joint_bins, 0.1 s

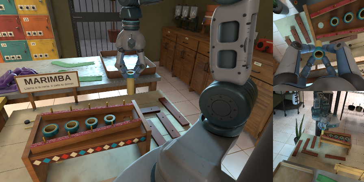R joints 86 -94 5 98 1 77 -1, 418 -118 1059, 1 0 -100, 99 14 1, 34, tips 0 -26 156, 27 0 157, 0 27 157, -27 0 157. Torso joints 578. Base. Camera -37 239 1302, 66 -57 -49, -64 -77 2

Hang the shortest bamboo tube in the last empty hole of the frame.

129 117 122 140 128 122 142 31 128 128 128 128 128 128 128 128 128 128 128 128 128 128 128 128
